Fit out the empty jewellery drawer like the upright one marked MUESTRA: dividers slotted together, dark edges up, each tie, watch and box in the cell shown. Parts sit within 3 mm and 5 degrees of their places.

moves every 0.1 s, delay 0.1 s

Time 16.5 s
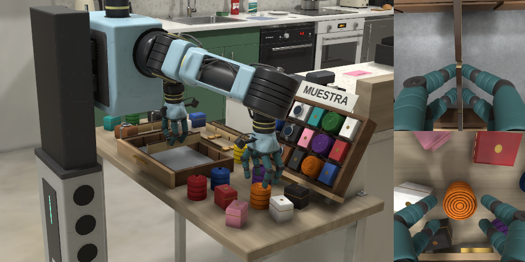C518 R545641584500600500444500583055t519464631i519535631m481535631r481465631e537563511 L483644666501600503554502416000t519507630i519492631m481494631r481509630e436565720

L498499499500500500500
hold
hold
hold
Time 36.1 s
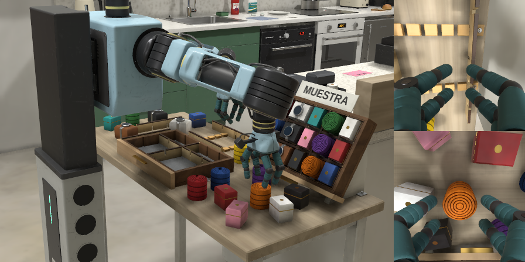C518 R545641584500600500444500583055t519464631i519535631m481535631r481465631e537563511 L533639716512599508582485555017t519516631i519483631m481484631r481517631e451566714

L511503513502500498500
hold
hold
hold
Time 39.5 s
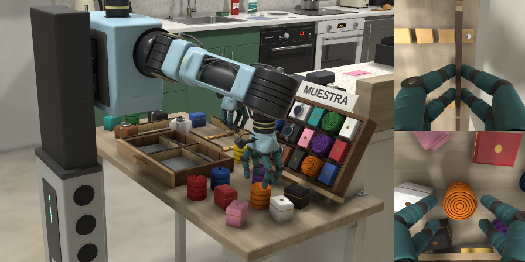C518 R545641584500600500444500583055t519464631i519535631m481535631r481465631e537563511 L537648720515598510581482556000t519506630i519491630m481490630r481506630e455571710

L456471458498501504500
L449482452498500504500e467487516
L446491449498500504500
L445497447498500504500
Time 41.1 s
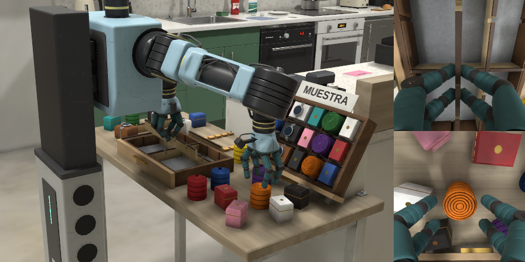C518 R545641584500600500444500583055t519464631i519535631m481535631r481465631e537564511 L477639662503600505583495556000t519506630i519491630m481490630r481505630e431569720

hold
hold
hold
L499500500499500500500
L500502500499499501500
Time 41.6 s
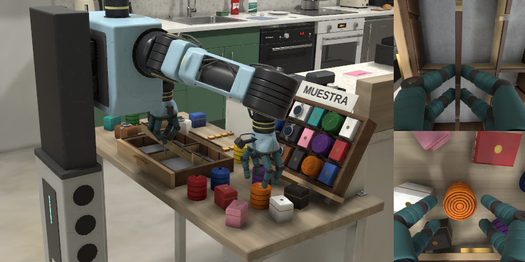C518 R545641584500600500444500583055t519464631i519535631m481535631r481465631e537564511 L475640661501600505583497556000t519506630i519491630m481490630r481505630e431570719

L501505501498499502500
L501506501
L500507501
L499507500
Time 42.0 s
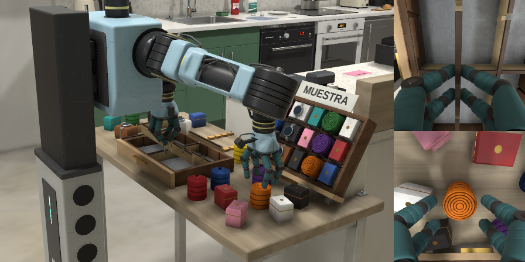C518 R545641584500600500444500583055t519464631i519535631m481535631r481465631e537564511 L475641661499600503583499556000t519506630i519491630m481490630r481505630e431570719

L500506498e504501499
L501505498e505500499
L500505498498500499500
L499506500497500498500t500477486m500538470
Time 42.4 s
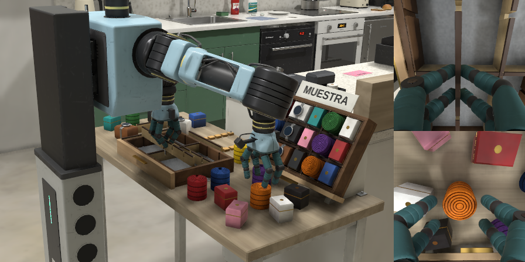C518 R545641584500600500444500583055t519464631i519535631m481535631r481465631e537563511 L476643660499600503583499556000t519506630i519491630m481490630r481506630e432571719

L498507500
L498507501
L499507500
L499507500
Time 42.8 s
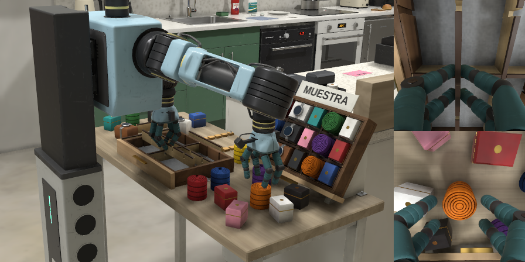C518 R545641584500600500444500583055t519464631i519535631m481535631r481465631e537563511 L476646660501600500582499557000t519506630i519491630m481490630r481506630e430571719

L499507500
L498507500
L498507500
L499507500
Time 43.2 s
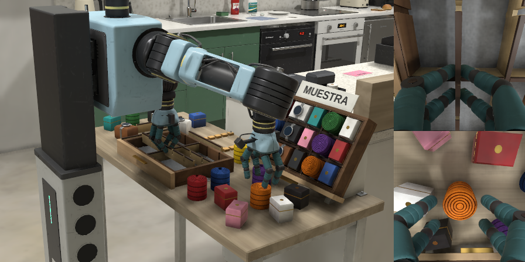C518 R545641584500600500444500583055t519464631i519535631m481535631r481465631e537563511 L475648661501600500582499557000t519506630i519491630m481490630r481506630e430573719

L499507500
L499507500
L499507500
L499507500
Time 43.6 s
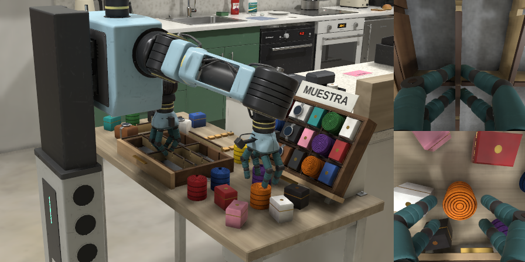C518 R545641584500600500444500583055t519464631i519535631m481535631r481465631e537563511 L475651661501600500583499556000t519506630i519491630m481490630r481506630e430574719

hold
Lt500478487
hold
hold
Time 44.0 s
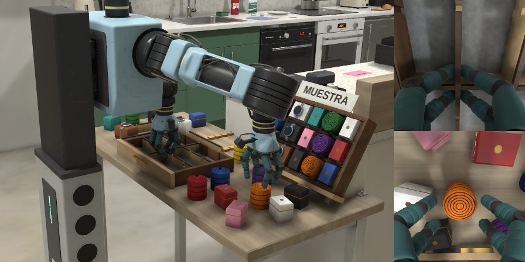C518 R545641584500600500444500583055t519464631i519535631m481535631r481465631e537563511 L475652661501600500582499557000t519506630i519491630m481490630r481506630e430574718

Lt500484492i500530481m500530481r500473482
Lt500495498i500510496m500509496r500491496
Lt500501500i500499500m500499500r500501500
Lt500503500i500497500m500497500r500503500
Lt500505500i500495500m500495500r500506500
Lt500508500i500493500m500493500r500509500
Li500495500m500495500
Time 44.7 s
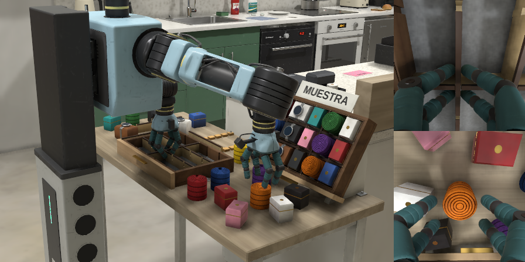C518 R545641584500600500444500583055t519464631i519535631m481535631r481465631e537563511 L475652661501600500583499556008t519511630i519486631m481486631r481510631e430574718

Lt500504501i500498500m500498500r500505500
L499498499t500502501
L499491499
L500481501
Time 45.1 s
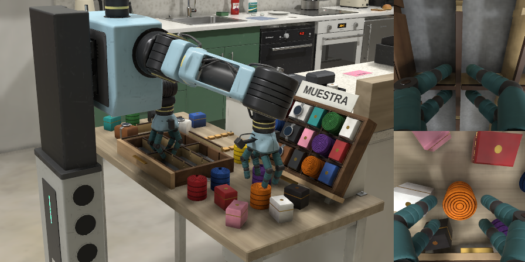C518 R545641584500600500444500583055t519464631i519535631m481535631r481465631e537563511 L475652661501600500583499556017t519516631i519483631m481483631r481517631e430574718

L505471507
L512466515
L524470528e498478505
L534477540
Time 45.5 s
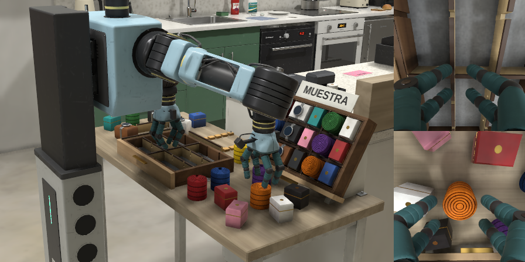C518 R545641584500600500444500583055t519464631i519535631m481535631r481465631e537563511 L478643663501600500583499556017t519517631i519483631m481483631r481517631e429571720

L543486549
L546492554
L546497555
L545499554501500500500
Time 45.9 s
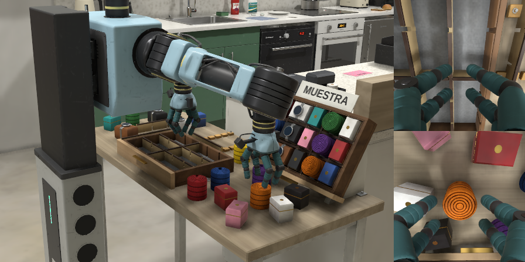C518 R545641584500600500444500583055t519464631i519535631m481535631r481465631e537563511 L492639679500600499583500556017t519517631i519483631m481483631r481517631e429565721

L540501548
L534503541
L525505530
L517507520
